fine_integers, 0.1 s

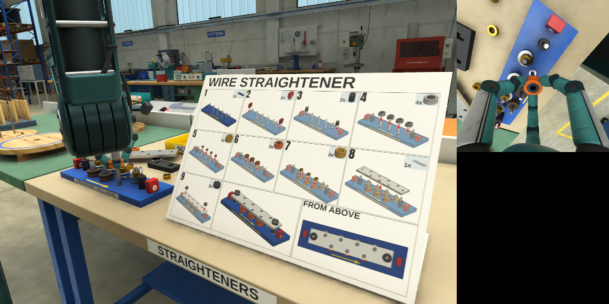R 196 260 80, 0 0 -100, -98 -19 0, 28, tips 0 -22 152, 19 11 152, -19 11 153. Base. Camera -69 -453 295, 63 73 -28, 75 -66 -5
19607,25967,7985,24179,-20028,-46,2766,0,-2172,15191,1920,1109,15185,-1948,1125,15271,0,0,0

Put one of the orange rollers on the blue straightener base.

19745,25999,7678,24183,-20023,-42,1212,0,-1134,14729,511,503,14573,-544,322,14571,-13,0,2
